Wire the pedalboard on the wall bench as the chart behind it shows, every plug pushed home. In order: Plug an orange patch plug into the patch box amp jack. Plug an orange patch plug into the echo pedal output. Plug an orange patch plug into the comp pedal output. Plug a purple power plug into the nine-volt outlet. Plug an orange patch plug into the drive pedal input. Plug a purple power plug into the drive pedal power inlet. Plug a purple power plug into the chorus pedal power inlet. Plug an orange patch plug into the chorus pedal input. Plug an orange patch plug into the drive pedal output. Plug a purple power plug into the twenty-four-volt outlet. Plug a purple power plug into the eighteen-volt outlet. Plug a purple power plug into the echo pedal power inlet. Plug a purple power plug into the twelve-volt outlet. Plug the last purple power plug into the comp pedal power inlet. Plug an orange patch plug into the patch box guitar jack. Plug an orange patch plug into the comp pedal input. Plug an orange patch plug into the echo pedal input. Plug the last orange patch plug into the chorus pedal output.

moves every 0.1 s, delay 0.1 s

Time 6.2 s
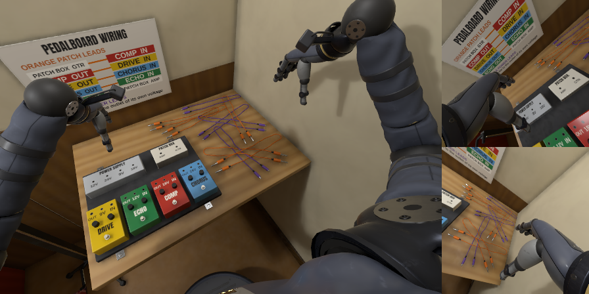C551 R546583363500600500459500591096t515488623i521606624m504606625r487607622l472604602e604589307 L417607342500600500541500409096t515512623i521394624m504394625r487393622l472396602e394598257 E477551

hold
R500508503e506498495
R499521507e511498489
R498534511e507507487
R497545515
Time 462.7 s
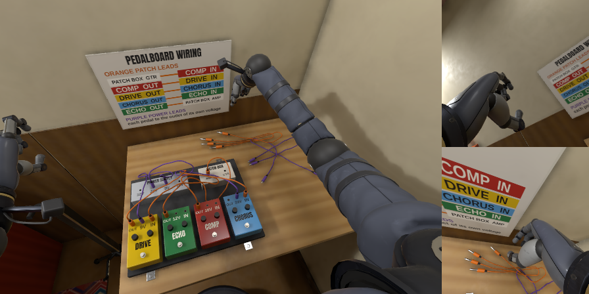C548 R510617409475597501503500600011t515528624i515566625m506543574r490540566l479540559e564597320 L398583318475550583515586452034t515487610i515420610m507457574r490460566l479461560e372594198 E484548

R500481500e500482500 L500482500e500482500
R501483500e500483499 L500483500e501483500
R500482500e500482499 L500482500e501482500
R500481500e500481500 L500480500e500481500
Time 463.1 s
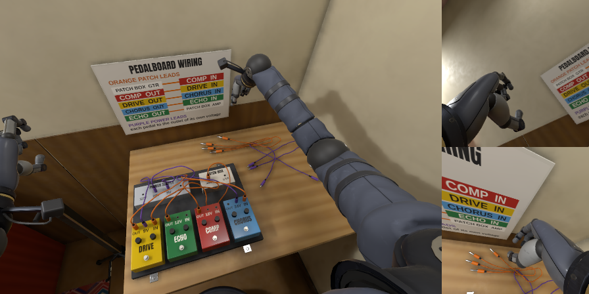C548 R511618409475597501503500600011t515528624i515566625m506543574r490540566l479540559e564597320 L398583318475550583515586452034t515487610i515420610m507457574r490460566l479461560e372594198 E484548

R500480500e500481500 L500480500e500481501
R500481500e501481500 L500481500e500481500
R500484499e501482499 L500484500e501483499
R501489500e501485498 L500489500e503487498
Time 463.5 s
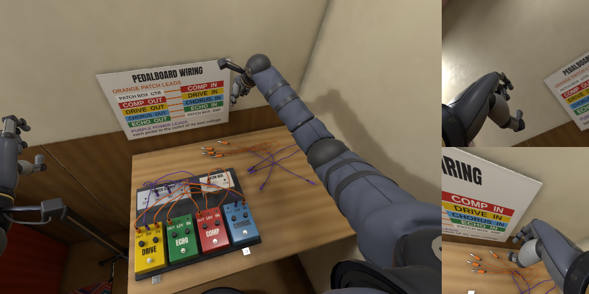C548 R510617409475597501503500600011t515528624i515566625m506543574r490540566l479540559e564597320 L398583318475550583515587452034t515487610i515420610m507457574r490460566l479461560e372594198 E484548

R500495500e500492498 L500495500e502493499
Le501498500
L500500500
L500499500
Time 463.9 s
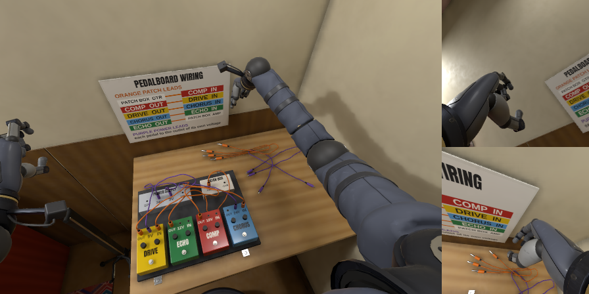C548 R510620409475597501503500600011t515528624i515566625m506543574r490540566l479540559e564597320 L398585318475550583515586452034t515487610i515420610m507457574r490460566l479461560e373594197 E484548

hold
hold
Re505495502
R500499500e513488504
Re517483505
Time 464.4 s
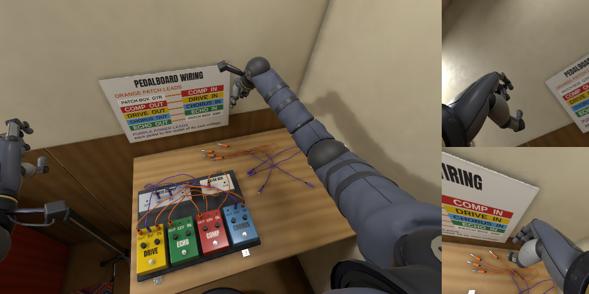C548 R510619409475597501503500600011t515528624i515566625m506543574r490540566l479540559e565596320 L398585318475550583515586452034t515487610i515420610m507457574r490460566l479461560e373594197 E484548

R501499500e517481505
Re515480505
Re513480505
Re512479504
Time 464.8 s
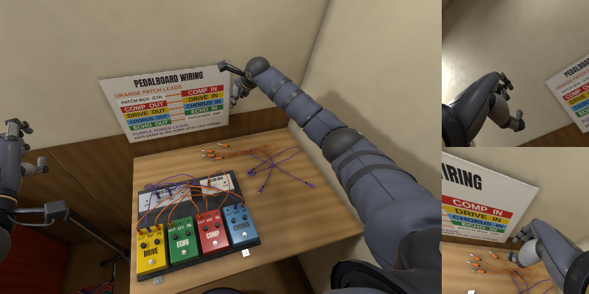C548 R510619409475597501503500600011t515528624i515566625m506543574r490540566l479540559e573586323 L398584318475550583514587452034t515487610i515420610m507457574r490460566l479461560e373594197 E484548

Re510479504
Re509478504
Re508479503
Re506477504
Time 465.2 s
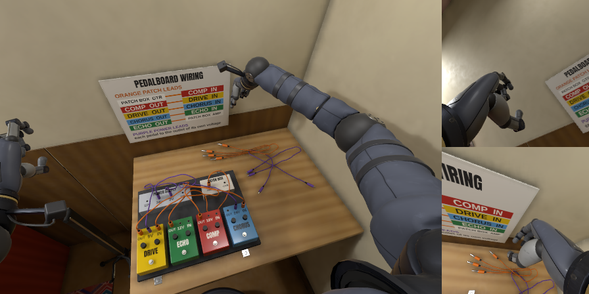C548 R510619409475597501503500600011t515528624i515566625m506543574r490540566l479540559e577577324 L398585318475550583515586452034t515487610i515420610m507457574r490460566l479461560e373594197 E484548

Re504477504
Re503477503
Re501478503
R500499500e499479503
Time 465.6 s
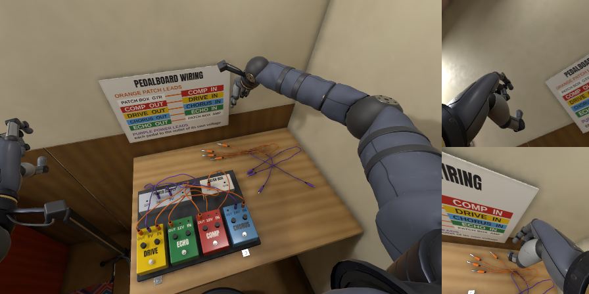C548 R510619409474597501503500600011t515528624i515566625m506543574r490540566l479540559e578567326 L398584318475550583515587452034t515487610i515420610m507457574r490460566l479461560e373594197 E484548

Rt500498500i500502500e498478503
R502501497500504499500
R505504492500508499500e503492500
R507506487500513499500
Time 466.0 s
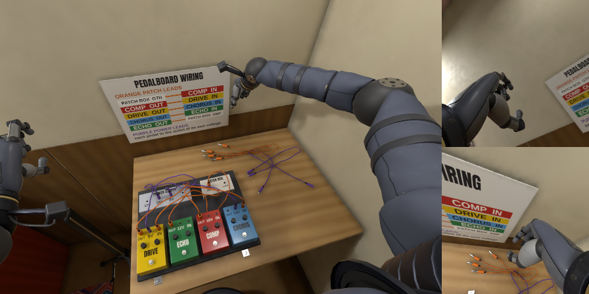C548 R511620409475597501505500600013t515527624i515567625m506543574r490540566l479540559e578561326 L398585318475550583515586452034t515487610i515420610m507457574r490460566l479461560e373595197 E484548

R510508484500517498500
R510510482499518497500
R510509482499518498500
R510509482499519498500
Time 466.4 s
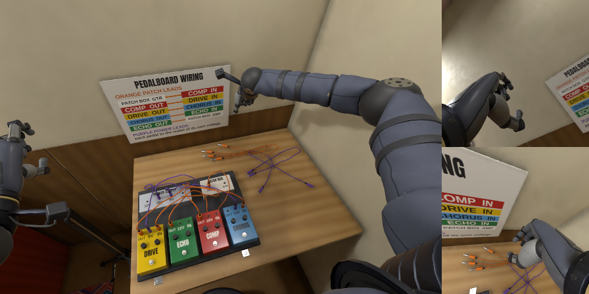C548 R515624402478597506528500596014t515526624i515567625m506543575r490540566l479540559e580561326 L398585318475550583515587452034t515487610i515420610m507457574r490460566l479461560e373595197 E484548

R510510482499519498500
R509510482498518498500e494501503
R509510482498518498500
R509509483498519498500
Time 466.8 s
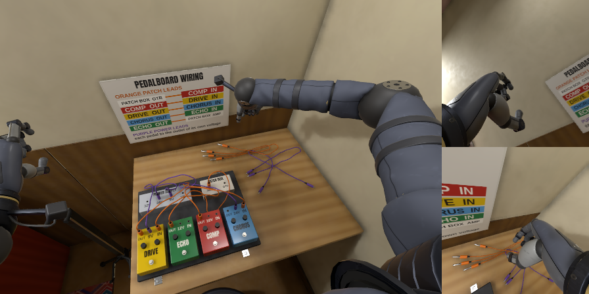C548 R519627395483598511554500584014t515526624i515567625m506543575r490540566l479540559e580561326 L398585318475550583515586452034t515487610i515420610m507457574r490460566l479461560e373594197 E484548

R509509483498519498500
R510509482498518498500
R510510482498518498500
R509510482498519498500
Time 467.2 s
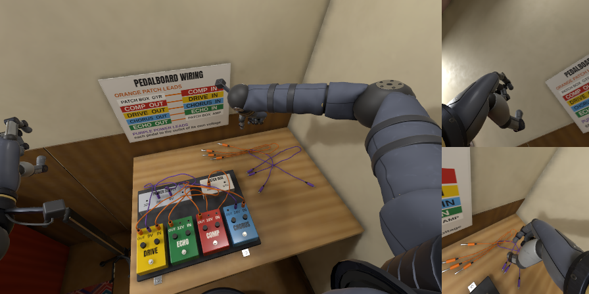C548 R524631387489599513575500566014t515526624i515567625m506543575r490540566l479540559e578563326 L398584318475550583515587452034t515487610i515420610m507457574r490460566l479461560e373594197 E484548

R509509483498519499500e492505502
R509510483497518499500e494505501
R510510483497518499500e495505501
R510510482497519499500
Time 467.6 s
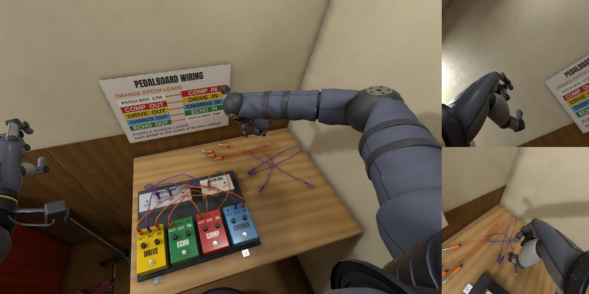C548 R528636380494599512591500542014t515526624i515567625m506543575r490540566l479540559e576567327 L398585318475550583515586452034t515487610i515420610m507457574r490460566l479461560e373595197 E484548

R510509482498519499500
R510509483498518500500
R509509483497518500500
R510509483497519500500
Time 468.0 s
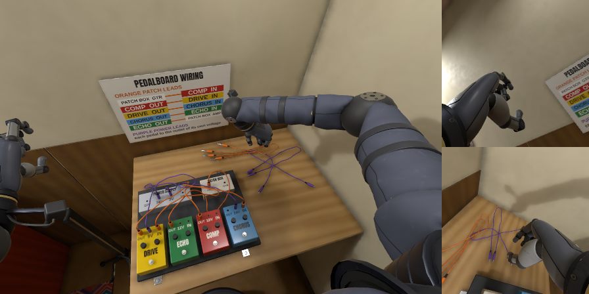C548 R534640371498600510599501511014t515526624i515567625m506543575r490540566l479540559e575571326 L398584318475550583515586452034t515487610i515420610m507457574r490460566l479461560e373594197 E484548

R509510483497519500500
R510510483498518500500
R510510483498518500500
R510510483497518500500
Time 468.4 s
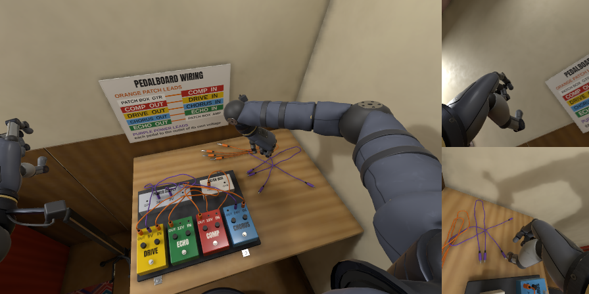C548 R537644364500600507599501486014t515526624i515567625m506543575r490540566l479540559e576574325 L398584318475550583515586452034t515487610i515420610m507457574r490460566l479461560e373594197 E484548

R509510485497517501500e507523491
R506507491498511501500e505525491
R503504497
hold
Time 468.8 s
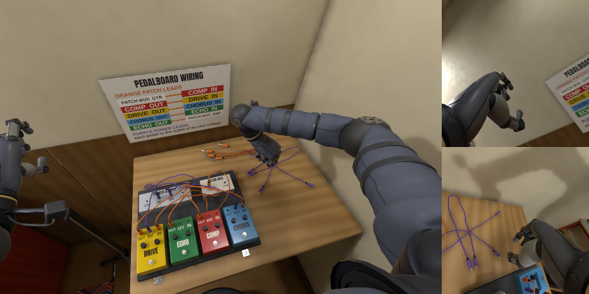C548 R541648358501600503593501464014t515526624i515567625m506543575r490540566l479540559e579582322 L398585318475550583515586452034t515487610i515420610m507457574r490460566l479461560e373594197 E484548

hold
hold
hold
R501507499499499500500
